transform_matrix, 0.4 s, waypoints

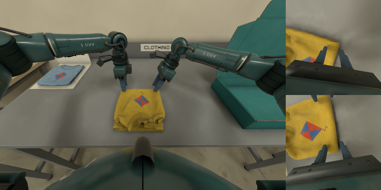R 505 -65 47, -10 41 -91, 100 2 -10, 41. L 503 95 51, -10 -1 -99, 99 1 -10, 40. Base. Head 0 45. Camera 111 0 380, 71 0 -71, 0 -100 0
right matrix: 0.017 0.995 -0.097 0.505 0.912 0.024 0.409 -0.065 0.410 -0.096 -0.907 0.047; gripper: 0.041
left matrix: -0.006 0.995 -0.104 0.503 1.000 0.005 -0.013 0.095 -0.012 -0.104 -0.994 0.051; gripper: 0.040
base: 0.000 0.000 0.000
head: -0.001 0.787

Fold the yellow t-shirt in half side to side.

right matrix: 0.018 0.995 -0.097 0.507 0.916 0.022 0.401 -0.065 0.402 -0.097 -0.911 0.025
left matrix: -0.004 0.994 -0.105 0.508 1.000 0.004 0.000 0.095 0.001 -0.105 -0.994 0.024
